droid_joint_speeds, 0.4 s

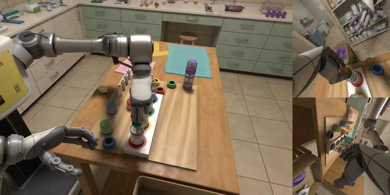R joints 72 81 -73 137 39 -27 -22, 619 -150 1052, 90 10 -42, -18 97 -16, 78, tips 11 4 134, 25 98 136, 6 98 135, -11 99 131. L joints 77 44 -46 94 90 -76 -3, 693 58 1042, 0 0 -100, -39 92 0, 18, tips 15 -31 134, 26 -65 135, 6 -65 135, -11 -47 60. Torso joints 626. Base. Camera 858 -357 1499, -24 73 -64, 94 33 2

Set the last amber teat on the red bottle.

[0.00, 0.00, 0.00, 0.00, 0.00, 0.00, 0.00, 0.25, 0.000, 0.000, 0.000, 0.000, 0.000, 0.000, 0.000, 0.000, 0.000, 0.000, 0.000, 0.000, -0.05, 0.00, 0.04, -0.03, 0.05, 0.03, -0.03, 0.97, -0.003, -0.001, 0.000, 0.000, 0.003, -0.001, 0.000, 0.000, 0.000, 0.000, 0.000, 0.000, 0.000, 0.000, 0.000, 0.000]
